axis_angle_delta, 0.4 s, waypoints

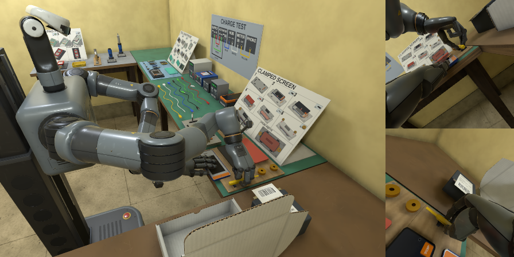R 588 -319 830, -1 0 -100, 1 -100 0, 10, tips 17 34 123, 25 61 124, 6 61 125, -14 42 56. L 447 -206 764, 36 1 -93, -93 -1 -36, 28, tips 57 -103 74, 33 -143 96, 6 -153 101, -22 -144 97. Base. Camera 228 -766 1398, 30 78 -55, 93 -36 0

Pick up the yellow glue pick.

right position: 1.4 0.1 0.0; rotation: 0.02 0.19 -0.98 0.5; gripper: 2.8; thumb: 0.0 -1.1 0.0; index: 0.1 0.7 0.0; middle: 0.0 0.9 -0.1; ring: 0.0 -0.2 0.7
left position: -0.1 0.0 -0.6; rotation: -0.03 1.00 -0.01 1.9; gripper: 1.4; thumb: 0.0 0.0 0.0; index: 0.0 0.2 0.2; middle: 0.0 1.0 1.0; ring: 0.0 0.1 0.1
base: 0.0 0.0 0.0
